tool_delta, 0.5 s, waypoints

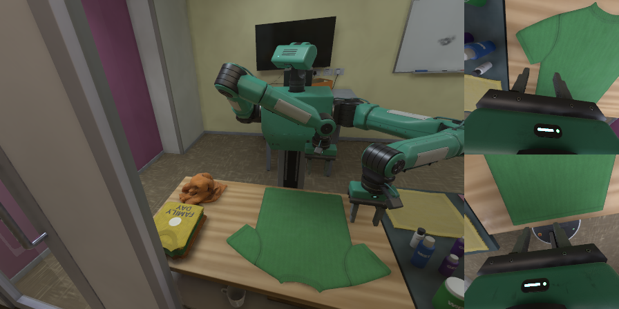R 312 514 751, 0 100 2, -96 -1 28, 49. L 359 510 480, -1 100 0, -96 -1 28, 51. Base. Camera 1458, -3 48 88, 100 7 0

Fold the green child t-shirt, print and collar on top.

R494457530501501500491 L515476529501501500491 B500500500
